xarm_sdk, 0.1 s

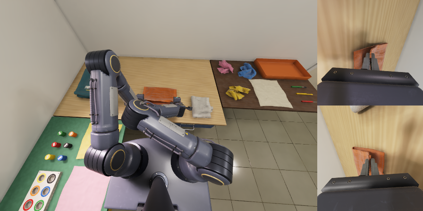R 493 -103 814, 69 -1 -72, -72 1 -69, 6. L 505 157 813, 70 -1 -72, 72 -1 70, 3. Base. Head 3 60. Camera 39 5 1544, 49 2 -87, 5 -100 0
right.set_servo_cartesian([492.7, -103.4, 813.7, -136.1, 0.2, -90.7])
right.set_gripper_position(44)
left.set_servo_cartesian([505.1, 156.6, 812.7, 136.0, 0.0, 89.2])
left.set_gripper_position(24)
base.move(0.0, 0.0, 0.0)
head.move(2.9, 60.3)

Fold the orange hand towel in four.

right.set_servo_cartesian([493.3, -103.8, 812.0, -136.1, 0.2, -90.7])
right.set_gripper_position(58)
left.set_servo_cartesian([505.1, 156.4, 810.8, 135.9, 0.0, 89.2])
left.set_gripper_position(2)
head.move(3.1, 60.3)
